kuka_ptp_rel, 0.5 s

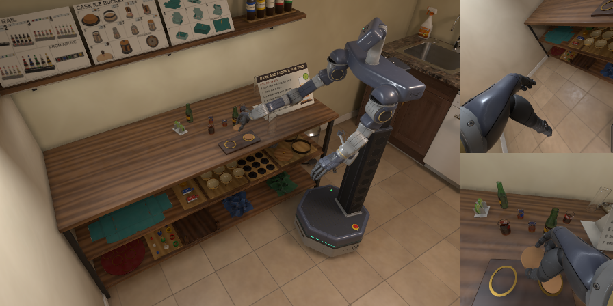R joints 23 49 -57 65 -6 -90 127, 651 -284 108, 50 -2 -87, -4 -100 0, 36, tips 14 10 124, 14 77 125, 6 45 63, -11 43 56, -22 42 51. L joints -4 21 44 128 13 -115 -34, 380 312 193, 0 -4 -100, -100 4 -1, 96, tips 15 12 123, 21 -106 124, 4 -106 125, -13 -107 122, -28 -104 102. Torso joints 681. Base. Camera 1064 1273 1328, -16 -73 -67, -97 25 -3

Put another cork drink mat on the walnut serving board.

R: PTP_REL {A1 -2.89, A2 -0.71, A3 -2.96, A4 -3.99, A5 1.15, A6 10.17, A7 -2.43}
R: GRIP(20.7)
L: PTP_REL {A1 0.03, A2 0.15, A3 -0.08, A4 0.07, A5 -0.11, A6 -0.18, A7 0.02}
